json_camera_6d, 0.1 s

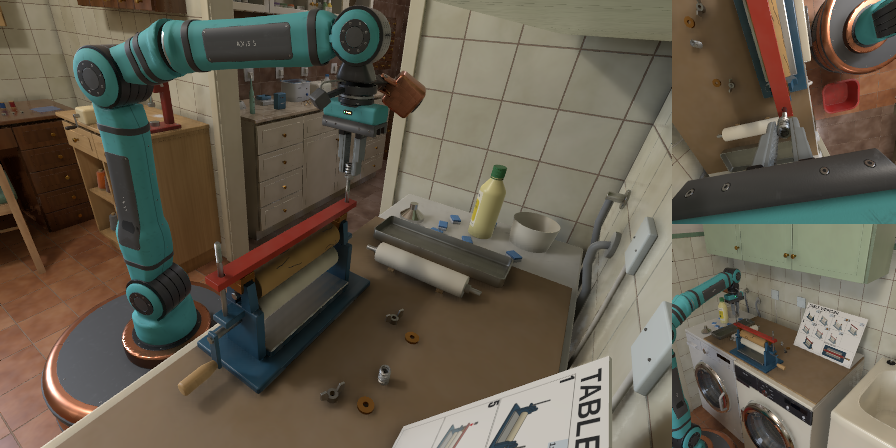R 28 -111 680, -6 87 49, -82 -33 48, 17. Base. Camera 510, 7 -87 -49
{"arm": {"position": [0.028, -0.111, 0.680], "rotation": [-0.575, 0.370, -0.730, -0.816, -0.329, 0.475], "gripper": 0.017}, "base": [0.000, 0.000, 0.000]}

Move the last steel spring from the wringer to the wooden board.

{"arm": {"position": [0.042, -0.121, 0.631], "rotation": [-0.575, 0.369, -0.730, -0.815, -0.332, 0.474], "gripper": 0.000}, "base": [0.000, 0.000, 0.000]}
